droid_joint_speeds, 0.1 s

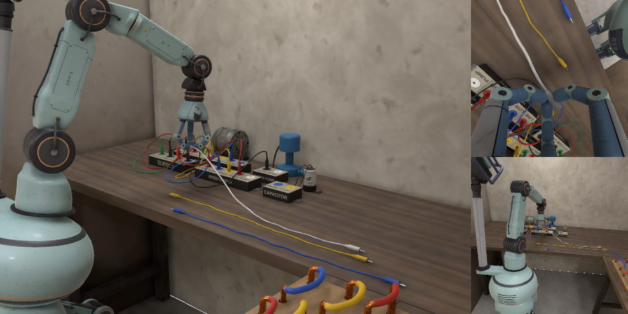R joints 19 5 108 1 64 -134, 358 -131 141, -13 0 -99, -41 91 5, 9, tips 0 -12 130, 12 7 131, -10 1 130. Torso joints 134. Base. Camera -755 -1312 560, 72 64 -26, 67 -75 -1

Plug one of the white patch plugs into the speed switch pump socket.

[-0.10, 0.46, -0.76, -0.80, 0.55, 0.61, 1.00, 0.000, 0.000, 0.000, 0.000, 0.000, 0.000, 0.000, 0.000, 0.000, 0.000, 0.000, 0.000, 0.00]
